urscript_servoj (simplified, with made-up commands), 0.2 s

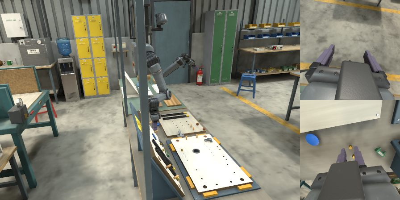R joints 24 -8 125 123 -50 -110 -81, 4 -520 45, 0 0 -100, 5 -100 0, 27. L joints 24 5 -3 108 10 -88 -8, 640 277 287, 69 7 -72, 2 -100 -7, 94. Torso joints 497. Base. Camera -220 -1851 821, 14 92 -37, 99 -16 -4
right: servoj([0.4152, -0.1382, 2.1809, 2.1441, -0.8756, -1.9120, -1.4055])
right: rq_move(181)
left: servoj([0.4245, 0.0808, -0.0465, 1.8803, 0.1818, -1.5394, -0.1402])
left: rq_move(0)
set_torso([0.497])
set_base([0.000, 0.000, 0.0000])

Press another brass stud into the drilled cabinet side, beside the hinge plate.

right: servoj([0.4149, -0.1367, 2.1800, 2.1428, -0.8748, -1.9135, -1.4031])
set_base([0.000, 0.000, 0.0001])
